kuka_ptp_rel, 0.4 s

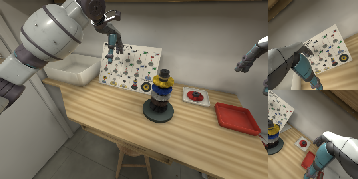R joints 116 63 -50 126 -107 98 -126, 649 -273 1069, 0 0 -100, 100 0 0, 119, tips 21 -14 152, 33 129 154, 8 130 155. L joints 109 49 -45 105 58 -97 41, 800 267 1039, 0 0 -100, -100 0 0, 119, tips 22 14 152, 30 -130 154, 6 -130 154. Torso joints 286. Camera 260 22 1249, 77 20 -60, 25 -97 0

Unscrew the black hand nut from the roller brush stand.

R: PTP_REL {A1 0.77, A2 -2.32, A3 -0.53, A4 -0.14, A5 -0.69, A6 1.41, A7 1.51}
R: GRIP(115.7)
R: SET_thumb({thumb_x 0.1, thumb_y 4.9, thumb_z 1.0})
R: SET_index({index_x 1.0, index_y -5.0, index_z 1.0})
R: SET_middle({middle_x 0.5, middle_y -5.5, middle_z 0.0})
L: PTP_REL {A1 -0.49, A2 1.12, A3 0.59, A4 -0.17, A5 0.53, A6 0.59, A7 -1.00}
